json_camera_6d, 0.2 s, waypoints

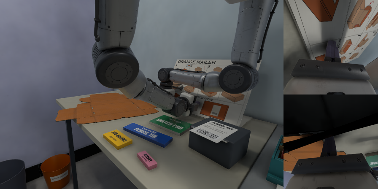R 125 63 806, -4 96 29, 46 28 -84, 0. L 257 40 700, 75 -4 66, 18 -95 -26, 0. Base. Camera 260, 1 -97 -23
{"right": {"position": [0.125, 0.063, 0.806], "rotation": [0.886, -0.099, 0.452, 0.461, 0.275, -0.844], "gripper": 0.000}, "left": {"position": [0.257, 0.040, 0.700], "rotation": [-0.633, -0.314, 0.707, 0.177, -0.948, -0.263], "gripper": 0.000}, "base": [0.000, 0.000, 0.000]}

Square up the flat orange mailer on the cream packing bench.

{"right": {"position": [0.125, 0.063, 0.806], "rotation": [0.886, -0.099, 0.452, 0.461, 0.275, -0.844], "gripper": 0.000}, "left": {"position": [0.264, 0.046, 0.706], "rotation": [-0.632, -0.315, 0.709, 0.183, -0.949, -0.258], "gripper": 0.000}, "base": [0.000, 0.000, 0.000]}
